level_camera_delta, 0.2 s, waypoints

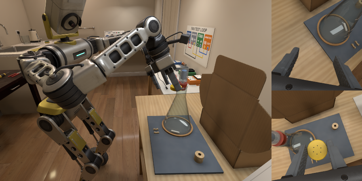R 140 210 462, 50 87 -4, -8 0 -100, 39. L 142 324 715, 39 82 -42, -73 -1 -69, 70. Camera 489, -1 45 89, 100 2 0

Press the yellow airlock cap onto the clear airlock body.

R501458532500495500491 L500500500
